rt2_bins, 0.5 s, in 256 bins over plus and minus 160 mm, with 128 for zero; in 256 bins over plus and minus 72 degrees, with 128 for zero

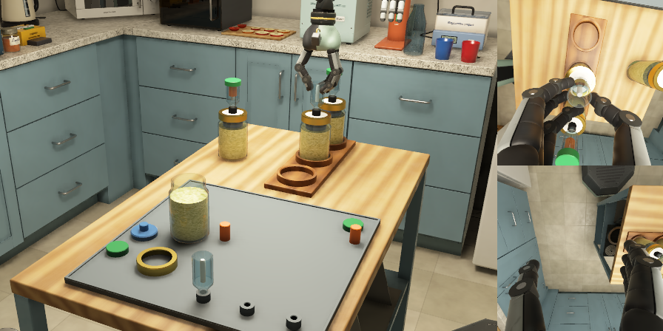R 492 -323 332, 0 0 -100, 0 100 0, 126, tips 0 -75 145, 23 74 147, 0 74 147, -23 74 147. L 615 96 211, -2 15 -99, 100 -2 -2, 26, tips 0 21 143, 23 -17 147, 0 -23 146, -23 1 142. Base. Camera 313 1489 615, 30 -87 -40, -94 -33 1

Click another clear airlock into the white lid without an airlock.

0 128 128 128 128 128 128 0 128 128 128 128 128 128 128 128 128 128 128 128 128 128 128 128 128 128 47 128 174 136 128 58 123 128 85 131 128 56 124 128 128 128
